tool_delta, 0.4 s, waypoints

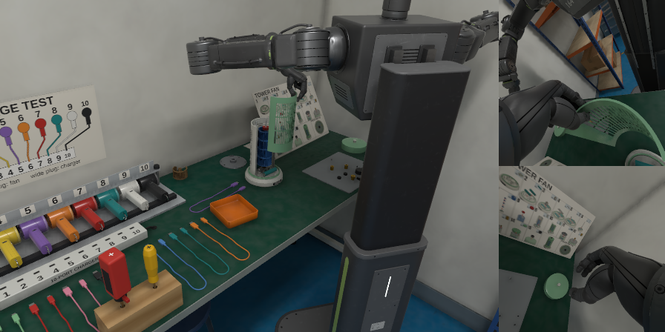R 495 470 1540, 1 100 -3, -37 3 93, 28, tips 13 19 104, 20 59 105, 5 60 105, -8 34 55, -19 34 49. L 174 435 1302, 4 100 -3, -99 5 15, 0, tips 13 -35 103, 19 -44 105, 5 -42 104, -9 -36 47, -18 -35 43. Base. Camera 1582, 1 48 88, 100 -2 0

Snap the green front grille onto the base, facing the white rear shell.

R500500500500500500500t500500500r500500500l500500500 L492516599500501498501t501465476i495519488m498517488r500500500l500500500 B500500500
